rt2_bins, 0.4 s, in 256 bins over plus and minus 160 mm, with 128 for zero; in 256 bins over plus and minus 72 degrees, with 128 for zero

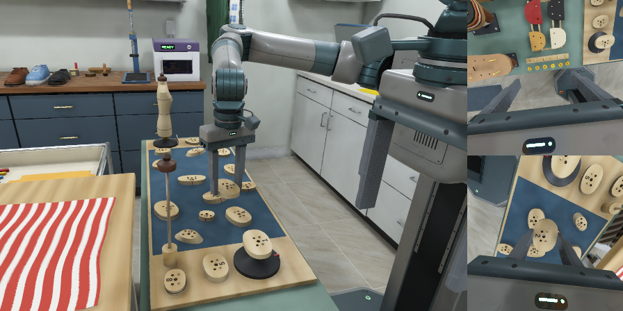R 557 -112 110, 0 -1 -100, 97 26 0, 58. L 474 352 298, 0 0 -100, 0 -100 0, 128. Base. Camera 741 579 509, -25 -88 -40, -96 26 3

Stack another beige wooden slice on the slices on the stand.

0 116 215 128 128 128 109 149 128 128 128 128 128 128 0 128 128 128
